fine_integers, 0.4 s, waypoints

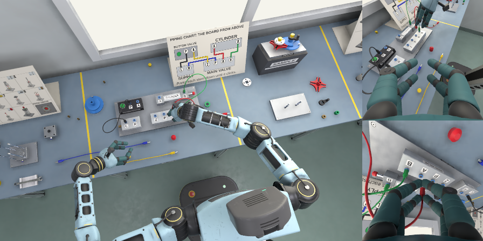R 552 142 132, 36 21 -91, -51 86 0, 0, tips 19 -7 130, 19 5 131, -19 8 131, -19 -9 131. L 405 396 210, 36 -70 -62, -89 -46 0, 18, tips 19 17 131, 19 -17 131, -19 -17 131, -19 17 131. Base. Camera 178 201 1302, 27 -6 -96, -22 -98 0
55239,14173,13206,-7134,26279,1515,0,1857,-668,13050,1857,469,13083,-1857,773,13095,-1857,-944,13135,40475,39589,20977,21151,-12938,10268,1805,1858,1703,13123,1857,-1722,13119,-1857,-1745,13113,-1857,1729,13092,0,0,0

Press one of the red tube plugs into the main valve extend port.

56025,14038,12021,-7100,26301,1488,35,1857,21,12690,1857,-696,12500,-1857,-477,12505,-1857,408,12472,40474,39575,20987,21146,-12951,10276,1794,1858,1740,13050,1857,-1657,13125,-1857,-1803,13110,-1857,1774,13089,3,-15,-2
